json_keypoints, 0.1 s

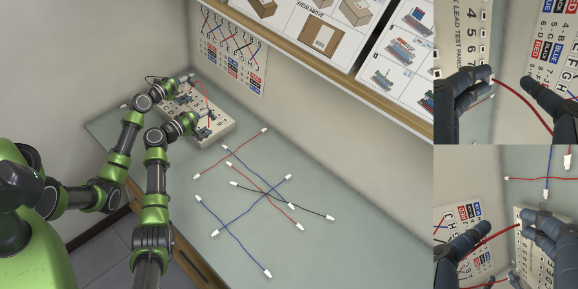R 707 302 205, 82 -1 -57, -57 -1 -82, 36, tips 0 -27 145, 12 26 147, -12 26 146. L 774 501 191, 81 3 -58, 58 4 81, 35, tips 0 27 145, 12 -26 147, -12 -25 147. Base. Camera 89 -442 1218, 43 49 -76, 75 -66 0
{"right": {"points": [608.9, 303.2, 273.7, 723.1, 302.3, 227.5, 691.1, 301.8, 181.9], "thumb": [0.0, -27.1, 145.4], "index": [11.5, 25.5, 146.9], "middle": [-11.5, 25.8, 146.4]}, "left": {"points": [676.8, 498.0, 260.7, 790.1, 502.4, 212.9, 758.0, 500.0, 168.3], "thumb": [0.0, 26.5, 145.3], "index": [11.5, -25.7, 146.5], "middle": [-11.5, -25.4, 147.3]}, "base": [0.0, 0.0, 0.000]}

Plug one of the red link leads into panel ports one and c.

{"right": {"points": [608.7, 303.0, 273.8, 722.9, 302.0, 227.7, 691.0, 301.5, 182.2], "thumb": [0.0, -27.3, 145.5], "index": [11.5, 26.5, 146.9], "middle": [-11.5, 25.8, 147.3]}, "left": {"points": [676.5, 497.9, 260.9, 789.9, 502.3, 213.2, 757.7, 499.9, 168.4], "thumb": [0.0, 26.5, 145.0], "index": [11.5, -26.5, 147.3], "middle": [-11.5, -25.4, 146.3]}, "base": [4.0, 8.0, 0.000]}
